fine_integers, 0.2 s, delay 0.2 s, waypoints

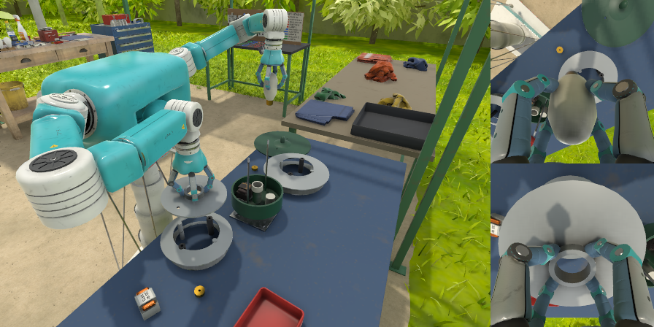R 319 -195 219, 1 0 -100, 84 55 1, 45, tips 0 -28 121, 28 0 121, 0 31 122, -30 0 122. L 401 299 372, 0 0 -100, 4 100 0, 45, tips 0 29 122, 29 0 122, 0 -29 122, -29 0 122. Base. Camera 629 -704 679, -26 80 -54, 95 31 1
31933,-19482,21871,14915,27518,64,4464,0,-2754,12140,2795,0,12140,0,3050,12203,-3026,0,12191,40138,29909,37245,-655,-31371,-17,4458,0,2881,12209,2949,0,12248,0,-2918,12211,-2869,0,12220,0,0,0

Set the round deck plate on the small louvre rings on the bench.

31830,-19622,13698,14911,27524,57,2976,0,938,9443,-1904,0,8041,-200,-2050,7703,1968,0,7792,40154,29900,37239,-735,-31379,-15,3026,100,-23,10703,-1440,-100,9056,700,1382,9111,734,-200,10019,-21,-3,5
